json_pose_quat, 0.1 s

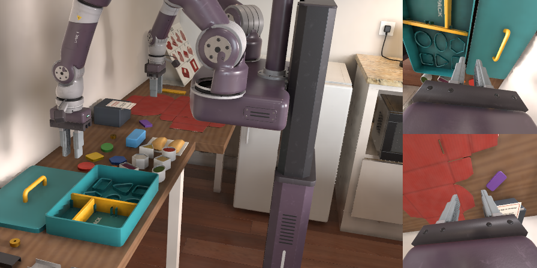R 429 -523 116, 0 -2 -100, 4 100 -2, 51. L 444 197 144, -1 -1 -100, 100 -1 -1, 24. Base. Camera -97 1259 669, 17 -92 -37, -98 -20 6
{"right": {"position": [0.429, -0.523, 0.116], "rotation": [0.001, -0.019, -1.000, 0.008], "gripper": 0.051}, "left": {"position": [0.444, 0.197, 0.144], "rotation": [0.000, 0.711, 0.703, -0.005], "gripper": 0.024}, "base": [0.000, 0.000, 0.000]}

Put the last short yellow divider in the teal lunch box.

{"right": {"position": [0.427, -0.530, 0.112], "rotation": [0.000, -0.019, -1.000, 0.003]}, "left": {"position": [0.442, 0.189, 0.147], "rotation": [-0.003, 0.711, 0.703, 0.002]}, "base": [-0.008, -0.026, 0.000]}
